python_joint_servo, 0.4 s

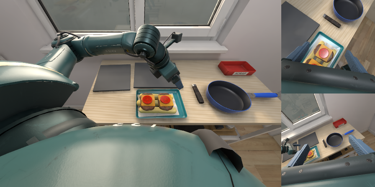R joints 46 93 26 129 -69 87 36, 302 -305 1386, 85 27 -46, 27 -96 -5, 110. L joints 75 49 -69 132 -117 77 46, 428 90 1077, 48 -36 -80, -59 -81 1, 100. Torso joints 448. Base. Head 31 52. Camera 93 39 1368, 52 32 -79, 52 -85 0
right.servo_j([0.804, 1.617, 0.462, 2.248, -1.209, 1.515, 0.625])
right.gripper.move(0.110)
left.servo_j([1.312, 0.850, -1.209, 2.299, -2.034, 1.338, 0.794])
left.gripper.move(0.100)
torso.move(0.448)
base.move(0.000, 0.000, 0.000)
head.move(0.549, 0.909)

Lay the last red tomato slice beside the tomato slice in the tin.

finish()
